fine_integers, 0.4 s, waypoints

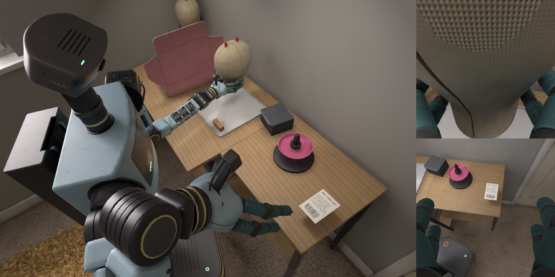R 341 -260 530, 65 36 -67, 48 -88 -1, 112, tips 19 -66 131, 19 66 131, -19 66 131, -19 -66 131. L 490 556 136, 82 57 -7, 57 -82 0, 99, tips 18 57 131, 19 -58 131, -19 -49 133, -19 50 133. Base. Camera 289 -459 934, 1 64 -77, 97 -19 -14
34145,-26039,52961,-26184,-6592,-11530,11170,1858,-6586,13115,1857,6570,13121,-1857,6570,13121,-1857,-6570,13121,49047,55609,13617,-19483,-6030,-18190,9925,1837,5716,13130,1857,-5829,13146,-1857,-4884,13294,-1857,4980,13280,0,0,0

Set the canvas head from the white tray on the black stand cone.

34090,-26102,52952,-26177,-6592,-11530,11170,1858,-6583,13116,1857,6567,13122,-1857,6567,13123,-1857,-6567,13122,55507,42109,22033,-21982,-1723,-20926,8428,1882,3481,13327,1857,-2393,13286,-1857,-2346,13274,-1857,2343,13237,11,-8,2
